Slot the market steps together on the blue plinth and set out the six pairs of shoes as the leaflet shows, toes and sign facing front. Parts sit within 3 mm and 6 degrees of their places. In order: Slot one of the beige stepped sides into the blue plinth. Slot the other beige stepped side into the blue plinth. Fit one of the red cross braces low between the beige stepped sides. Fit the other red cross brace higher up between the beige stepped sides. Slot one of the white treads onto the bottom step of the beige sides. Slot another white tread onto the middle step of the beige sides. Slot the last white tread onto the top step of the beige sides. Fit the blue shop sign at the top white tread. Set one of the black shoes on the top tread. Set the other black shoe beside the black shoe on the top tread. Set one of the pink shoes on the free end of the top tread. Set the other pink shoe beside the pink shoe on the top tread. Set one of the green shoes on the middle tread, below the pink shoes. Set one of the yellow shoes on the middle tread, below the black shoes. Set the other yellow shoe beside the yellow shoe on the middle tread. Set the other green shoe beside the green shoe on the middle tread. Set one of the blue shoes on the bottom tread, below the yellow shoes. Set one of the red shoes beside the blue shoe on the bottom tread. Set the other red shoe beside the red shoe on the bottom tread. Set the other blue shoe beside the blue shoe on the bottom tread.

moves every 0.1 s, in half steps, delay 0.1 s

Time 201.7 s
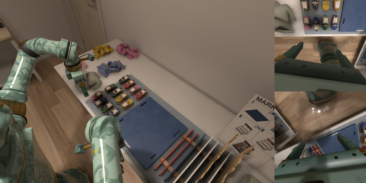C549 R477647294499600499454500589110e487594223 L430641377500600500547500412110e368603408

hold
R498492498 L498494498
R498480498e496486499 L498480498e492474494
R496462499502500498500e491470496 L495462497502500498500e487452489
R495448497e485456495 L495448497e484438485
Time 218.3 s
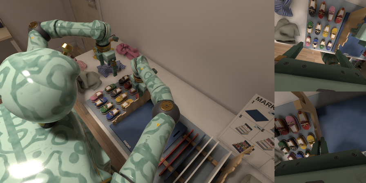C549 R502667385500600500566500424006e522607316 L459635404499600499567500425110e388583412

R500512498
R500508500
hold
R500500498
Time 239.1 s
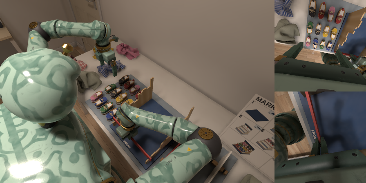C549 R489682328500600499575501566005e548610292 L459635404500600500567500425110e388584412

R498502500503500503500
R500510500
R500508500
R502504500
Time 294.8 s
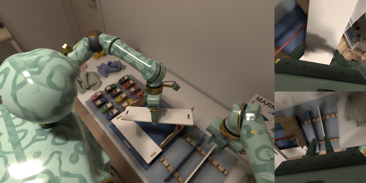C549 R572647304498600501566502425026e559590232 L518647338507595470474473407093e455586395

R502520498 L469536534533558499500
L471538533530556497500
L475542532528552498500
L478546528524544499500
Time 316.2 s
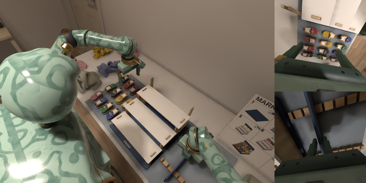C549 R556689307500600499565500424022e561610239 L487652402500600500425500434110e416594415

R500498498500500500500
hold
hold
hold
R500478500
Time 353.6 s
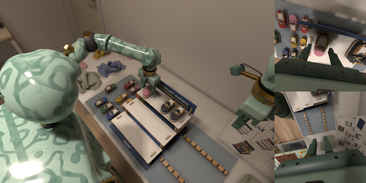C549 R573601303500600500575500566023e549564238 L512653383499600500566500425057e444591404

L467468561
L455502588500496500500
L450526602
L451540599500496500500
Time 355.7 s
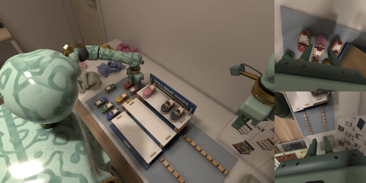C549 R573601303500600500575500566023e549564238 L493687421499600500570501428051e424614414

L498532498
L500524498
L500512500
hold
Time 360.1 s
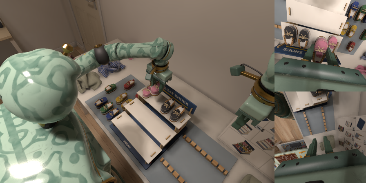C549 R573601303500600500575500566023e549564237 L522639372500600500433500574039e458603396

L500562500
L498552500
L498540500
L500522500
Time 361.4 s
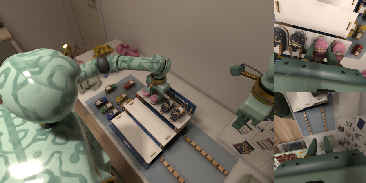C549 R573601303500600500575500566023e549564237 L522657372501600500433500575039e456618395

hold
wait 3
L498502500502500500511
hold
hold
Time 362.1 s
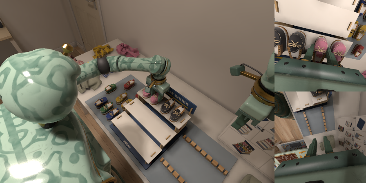C549 R573601303500600500575500566023e549564237 L522657372501600500433500575044e456618395

hold
L500498498
hold
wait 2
L498476500
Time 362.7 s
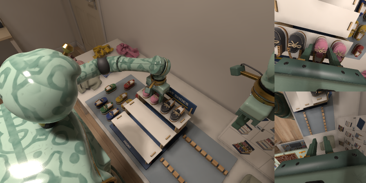C549 R573601303500600500575500566023e549564237 L522658371501600501433500575050e456618395

L494452499
L474446502498500500500
L446456506497500503500
L413486514495500507500e439492547
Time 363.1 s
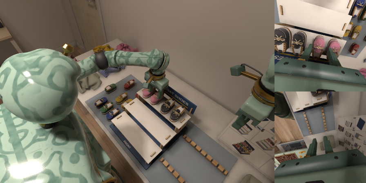C549 R573601303499600500575500566023e549564237 L519649372501600500433500575050e455612397

L389518517494502510500
L377536518492502510500
L373540519492502510500
L373538519492502510500
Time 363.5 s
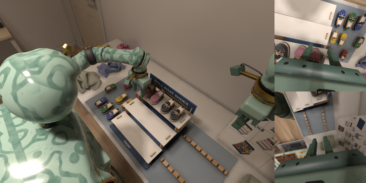C549 R573601303499600500575500566023e549564237 L496652375496600496434500575050e439613408

L375538518492502510500
L375540518494502510500
L379544518494502510500
L385556516494502510500
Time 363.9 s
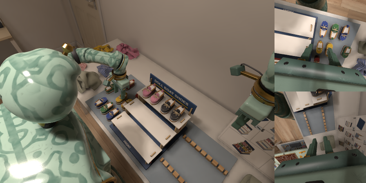C549 R573601303499600500575500566023e549564237 L470660379490599492435500576050e415618415

L397570515494502510500
L424582509e418548482
L456582506497500503500
L478566501498500502500
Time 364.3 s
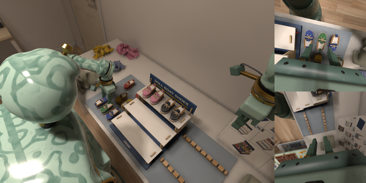C549 R573601303500600500575500566023e549564237 L451676382485598488436500577050e393626413

L491544498
L497524497
hold
hold
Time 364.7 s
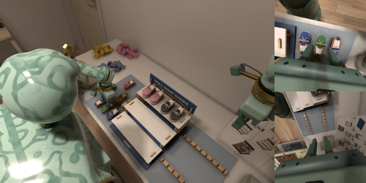C549 R573601303500600500575500566023e549564237 L449684382484598488436499577050e389632411

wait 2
L495512497
L492526494498500500500
L490534494
L492536494
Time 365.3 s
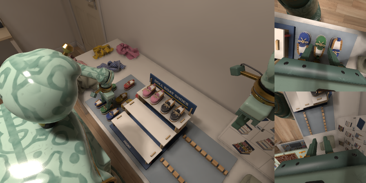C549 R573601303500600500575500566023e549564237 L448687381484598487436500577050e389633410

L495532495
L495524497
L498512498
hold
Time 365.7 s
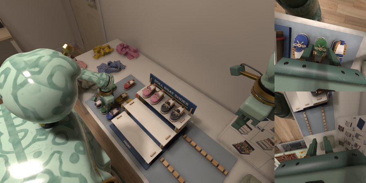C549 R573601303500600500575500566023e549564237 L447694380484598487436500577050e387636409

L500500498
L500500498500500500494
hold
hold
L498498500500500500494
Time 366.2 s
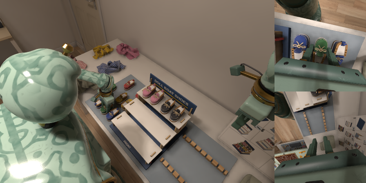C549 R573601303500600500575500566023e549564237 L447694380484598487436500577044e387637408

hold
L500498500500500500494
hold
hold
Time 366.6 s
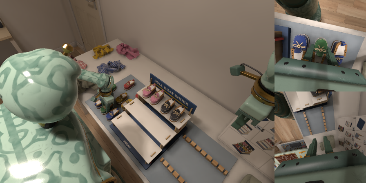C549 R573601303500600500575500566023e549564237 L447694380484598487436500577039e387637408

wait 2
L500478500
L504450499
L519422496
L539404489
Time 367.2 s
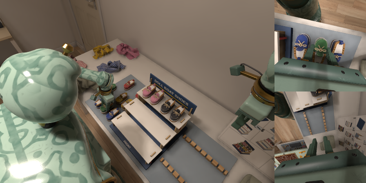C549 R573601303500600500575500566023e549564237 L447689380484598487436500577039e388634410

L560400482
L575408477500498500500
L586418472
L594424470500498500500
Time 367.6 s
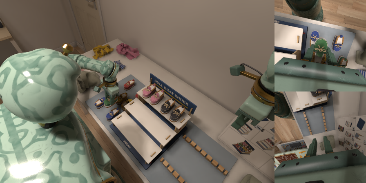C549 R573601303500600500575500566023e549564237 L459669377484598487436500576039e404625415

L598426469
L598428469502498500500
L596432470e599452473
L586444472500498498500
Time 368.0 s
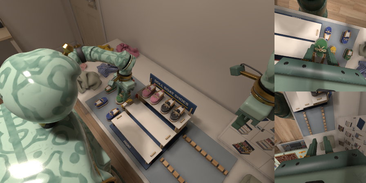C549 R573601303500600500575500566023e549564238 L480654371484598487435499576039e428613413

L561482480500498498500
L533526490
L512554497
L502562500
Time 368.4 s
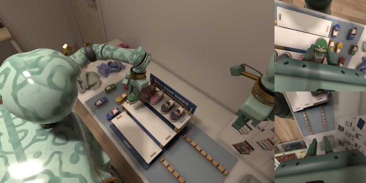C549 R573601303500600500575500566023e549564237 L493648367484598487434499575039e441610407

L500564500
L498562500
L498552500
L500542500
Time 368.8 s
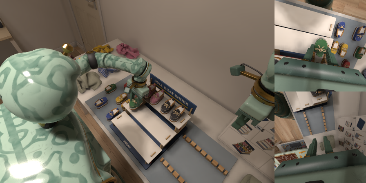C549 R573601303500600500575500566023e549564237 L494663367484598487434499575039e440620406

L500522498
L500506498
hold
hold
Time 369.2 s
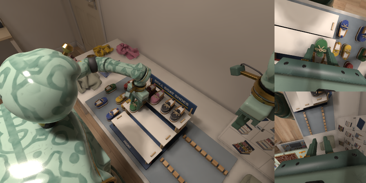C549 R573601303500600500575500566023e549564237 L494668367485598487434500575039e439625406

L498502500
hold
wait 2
L498502498500500500518
hold
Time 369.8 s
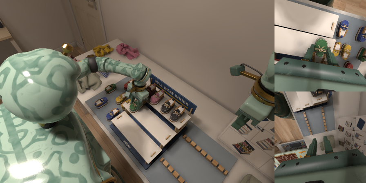C549 R573601303500600500575500566023e549564237 L494668367485598487434500575039e439625406

hold
L500498500
hold
hold
L502476502e504488501
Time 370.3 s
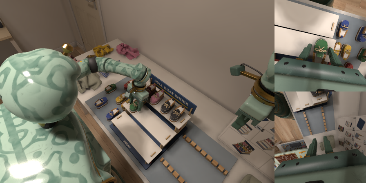C549 R573601303500600500575500566023e549564237 L494669367484598487434500575057e439625406

L505452505502498500494e507470505
L502438510502486500500
L497442513502470500500
L486464522504446499500
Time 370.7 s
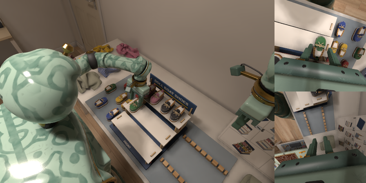C549 R573601303500600500575500566023e549564237 L495659368486598487429499570051e440619407

L480488527504424499500
L474502531506412499500
L474502531506410499500
L474502531506408499500
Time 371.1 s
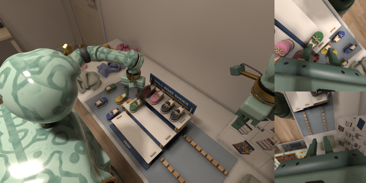C549 R573601303499600500575500566023e549564237 L491657374495599485402498521051e431613412

L474502531506408501500e446488514
L474502531506410501500
L475502532504410501500
L473502533504410501500
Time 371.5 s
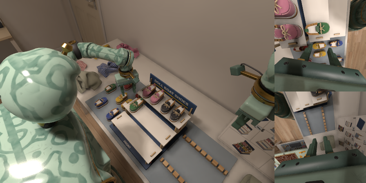C549 R573601303500600500575500566023e549564237 L485657381504599489411499455051e419610415

L473502533503408503500
L473500533501408506500
L470500531502410508500
L470502531502410508500
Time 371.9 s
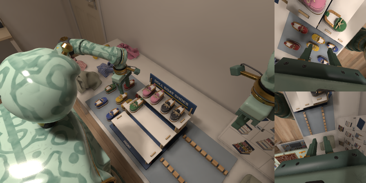C549 R573601303500600500575500566023e549564237 L480658388506600495459498409051e410605417

L470504531501410506500
L468508532501408506500
L470516529501410506500
L473546527499418506500
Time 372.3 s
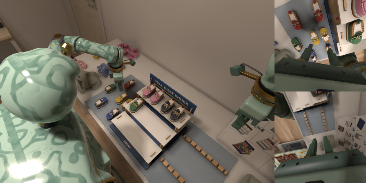C549 R573601303500600500575500566023e549564237 L473659395503600500524499403051e403601417

L477578524499430506500
L485594516501454504500
L494588508500478502500
L498568502500492500500
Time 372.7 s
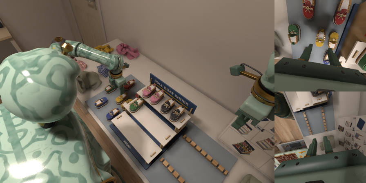C549 R573601303500600500575500566023e549564237 L469676399499600500563501422051e401606417

L498546500
L498522500
L500506498
hold
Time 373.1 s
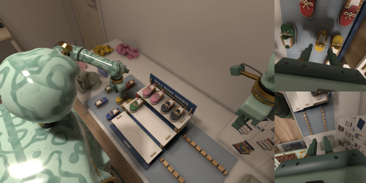C549 R573601303500600500575500566023e549564237 L469684399499600500565501424051e402611417

hold
hold
L500512500
L500526498
L500536498
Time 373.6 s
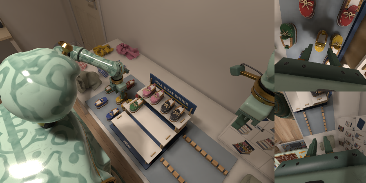C549 R573601303500600500575500566023e549564237 L469685399499600500564501424051e402612416

L500536500
L500532500502502498500
L500526498
L498514500
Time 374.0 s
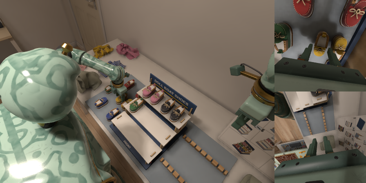C549 R573601303500600500575500566023e549564237 L469693399499600500564501423051e403616416

hold
L500498500
L500498498500500500494
hold
hold
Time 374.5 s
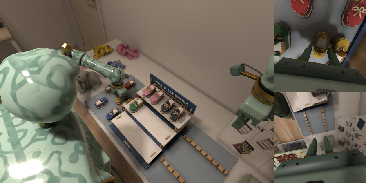C549 R573601303500600500575500566023e549564237 L469695399500600500564501423051e403617416

hold
hold
L500498500500500500494
hold
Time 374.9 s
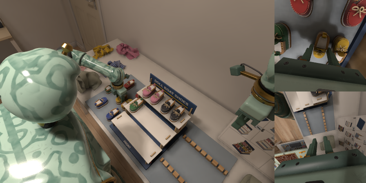C549 R573601303500600500575500566023e549564237 L469695399500600500564501423040e403617416

L500500500500500500494
hold
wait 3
L500476498
L500450498
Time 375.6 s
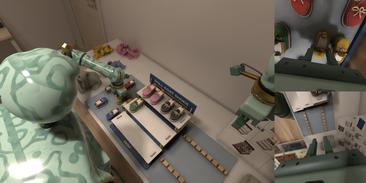C549 R573601303500600500575500566023e549564237 L469695399500600500564501423039e403617416

L500418498
L503394493
L507380486
L514380480
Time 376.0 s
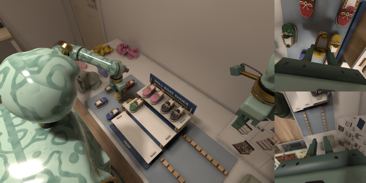C549 R573601303500600500575500566023e549564237 L469679398500600501564500423039e401609417

L523382468
L533388456
L547404438500498502500
L561426425
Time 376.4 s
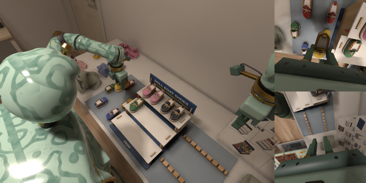C549 R573601303500600500575500566023e549564237 L474654392500600500564500423039e406596416

L571456414
L575478407498500498500
L577492404
L579498404498498498500
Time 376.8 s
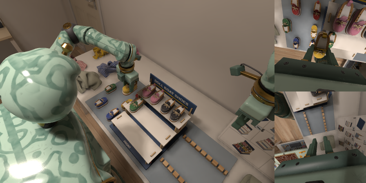C549 R573601303500600500575500566023e549564237 L489643375499600500565501424039e427585410

L580500402e606498443
L579502404
L577504406
L571508414499498496500
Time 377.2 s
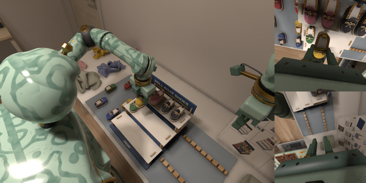C549 R573601303500600500575500566023e549564237 L506643354499600500565501424039e449583398

L548528440
L522550472
L507562494
L502564502
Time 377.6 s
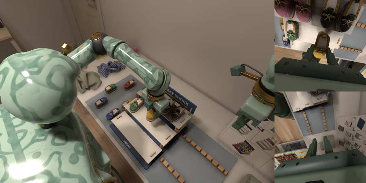C549 R573601303500600500575500566023e549564237 L516649341500600499566500425039e461586388

L500564500
L500562500
L498552500
L498540500
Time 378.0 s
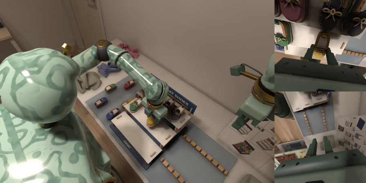C549 R573601303500600500575500566023e549564237 L517663341500600499566499425039e463594388

L500522500
hold
L500500500
hold
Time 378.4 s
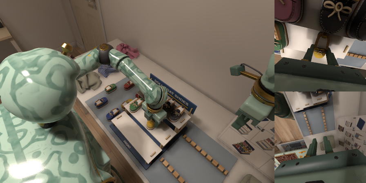C549 R573601303500600500575500566023e549564237 L516668341500600499566499425039e464598388

hold
L498500498500500500518
hold
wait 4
L500478500
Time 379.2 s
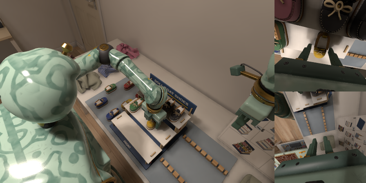C549 R573601303500600500575500566023e549564237 L516668341500600499566499425057e464598388

L498454502500500500494
L489438513e483468514
L474438529500500500497e467466528
L452458560
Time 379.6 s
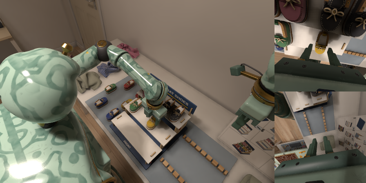C549 R573601303500600500575500566023e549564237 L516661342500600499566499425051e462593390

L433484585500498502500
L423502596
L424506597500498502500
L424504597
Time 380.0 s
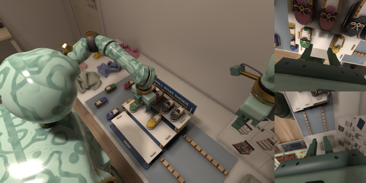C549 R573601303500600500575500566023e549564237 L503655358500600499567499425050e447590402

L423504596500498502500e396514548
L422504598500496502500e391518542
L424506597e394518530
L424504597e390522523
